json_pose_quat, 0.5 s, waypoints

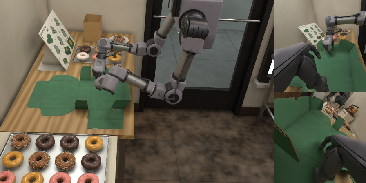R 491 -154 846, 0 2 -100, 13 99 2, 36, tips 14 12 113, 24 84 115, 5 43 75, -11 40 66, -27 38 59. L 437 104 964, -17 -43 -89, -63 74 -24, 35, tips 15 -13 113, 24 -81 114, 5 -44 75, -11 -40 66, -27 -38 60. Base. Camera 343 1507 1922, -4 -82 -57, -100 1 5
{"right": {"position": [0.491, -0.154, 0.846], "rotation": [0.001, -0.066, -0.998, -0.009], "gripper": 0.036, "thumb": [0.014, 0.012, 0.113], "index": [0.024, 0.084, 0.115], "middle": [0.005, 0.043, 0.075], "ring": [-0.011, 0.040, 0.066], "little": [-0.027, 0.038, 0.059]}, "left": {"position": [0.437, 0.104, 0.964], "rotation": [0.155, 0.312, -0.920, 0.181], "gripper": 0.035, "thumb": [0.015, -0.013, 0.113], "index": [0.024, -0.081, 0.114], "middle": [0.005, -0.044, 0.075], "ring": [-0.011, -0.040, 0.066], "little": [-0.027, -0.038, 0.060]}, "base": [0.000, 0.000, 0.000]}

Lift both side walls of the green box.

{"right": {"position": [0.488, -0.244, 0.874], "rotation": [-0.001, -0.066, -0.997, -0.050], "gripper": 0.035, "thumb": [0.015, 0.011, 0.113], "index": [0.024, 0.081, 0.115]}, "left": {"position": [0.452, 0.205, 0.957], "rotation": [0.021, 0.143, -0.987, 0.068], "thumb": [0.016, -0.012, 0.113], "index": [0.024, -0.081, 0.115], "ring": [-0.011, -0.040, 0.067]}}
